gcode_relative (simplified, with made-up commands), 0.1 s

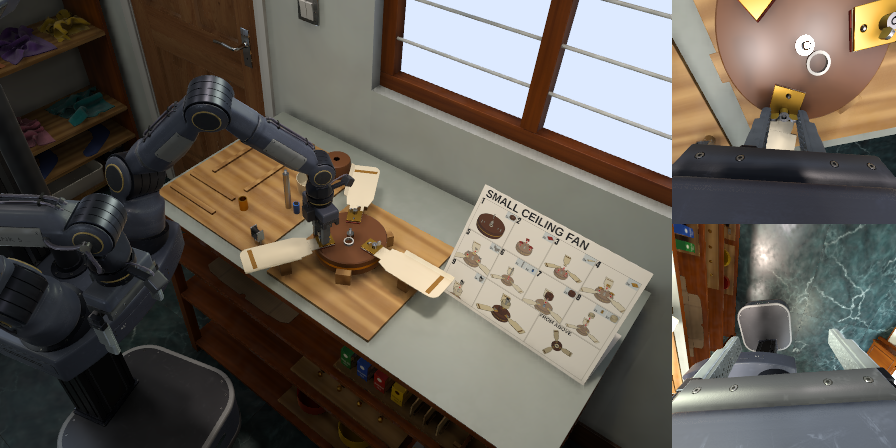R 395 -207 400, 0 0 -100, 0 -100 0, 110. L 477 362 108, 0 0 -100, 80 -60 0, 32. Base. Camera 948 -627 1201, -29 66 -69, 92 39 -1

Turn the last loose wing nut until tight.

T2 G91 G1 X0.0 Y0.0 Z0.0 A0.0 B-0.1 C-13.1 S0.0
